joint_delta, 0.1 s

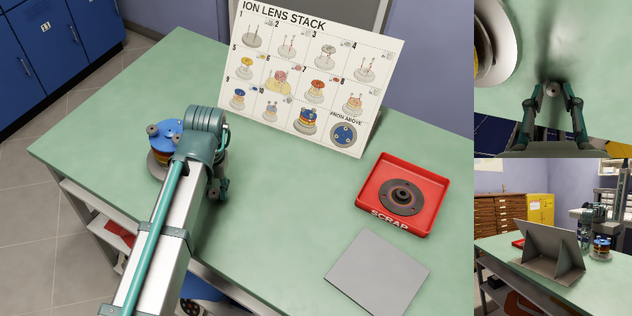R joints -21 95 111 111 0 -95 0, 685 244 34, 0 0 -100, 36 -93 0, 36. Torso joints 574. Camera 273 -124 845, 50 36 -78, 55 -83 -3

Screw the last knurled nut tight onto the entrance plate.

R500497500500500503500500
